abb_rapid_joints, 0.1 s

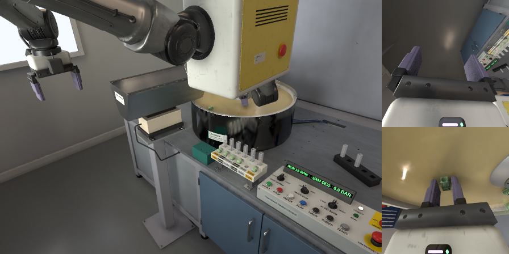R joints 8 18 30 77 -2 -98 106, 362 -567 241, -18 -15 -97, 65 -76 0, 27. L joints 10 117 -19 132 106 -67 32, 313 438 634, 0 0 -100, 0 -100 0, 94. Torso joints 605. Base. Camera -438 622 858, 65 -59 -48, -69 -72 -6
T_ROB_R: MoveAbsJ [8.4,18.0,29.6,77.2,-1.7,-97.6,106.2], vmax, fine, tool0;
T_ROB_R: g_MoveTo 27.0;
T_ROB_L: MoveAbsJ [10.3,117.0,-19.4,132.3,105.6,-66.9,32.0], vmax, fine, tool0;
T_ROB_L: g_MoveTo 94.0;
Set_torso [605.3];
Set_base [0.0,0.0,0.0];

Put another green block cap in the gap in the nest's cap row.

T_ROB_R: MoveAbsJ [6.6,16.5,39.9,79.2,12.4,-94.0,98.9], vmax, fine, tool0;
